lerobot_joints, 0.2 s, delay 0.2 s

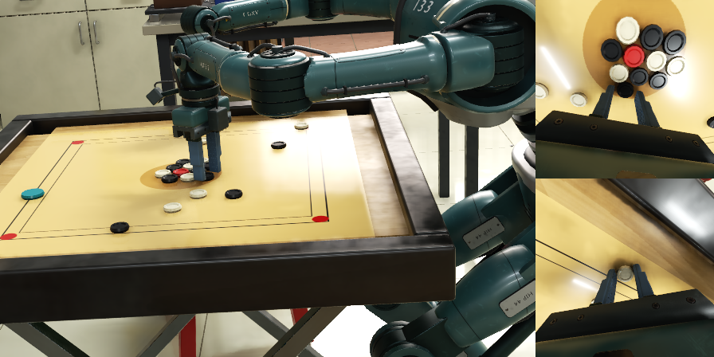R joints 88 49 -90 86 -91 89 -98, 521 -286 18, 0 0 -100, -71 -70 0, 30. L joints 88 15 -90 80 89 -90 35, 499 26 19, 0 0 -100, -51 -86 0, 37. Torso joints 162. Base. Camera 330 1510 527, 4 -94 -34, -100 -2 -7
{"right_j1.pos": 88.3, "right_j2.pos": 49.0, "right_j3.pos": -89.5, "right_j4.pos": 85.6, "right_j5.pos": -90.8, "right_j6.pos": 89.0, "right_j7.pos": -98.2, "right_grip.pos": 27, "left_j1.pos": 88.3, "left_j2.pos": 14.8, "left_j3.pos": -89.6, "left_j4.pos": 79.7, "left_j5.pos": 88.5, "left_j6.pos": -90.0, "left_j7.pos": 34.5, "left_grip.pos": 34, "t1.pos": 162.4, "forward.pos": 0.0, "left.pos": 0.0, "turn_left.pos": 0.0}

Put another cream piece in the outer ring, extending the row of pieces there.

{"right_j1.pos": 89.7, "right_j2.pos": 41.7, "right_j3.pos": -89.8, "right_j4.pos": 82.1, "right_j5.pos": -90.0, "right_j6.pos": 89.8, "right_j7.pos": -97.5, "right_grip.pos": 27, "left_j1.pos": 89.3, "left_j2.pos": 18.0, "left_j3.pos": -88.5, "left_j4.pos": 82.1, "left_j5.pos": 89.2, "left_j6.pos": -91.1, "left_j7.pos": 27.6, "left_grip.pos": 38, "t1.pos": 165.7, "forward.pos": 0.0, "left.pos": 0.0, "turn_left.pos": 0.0}
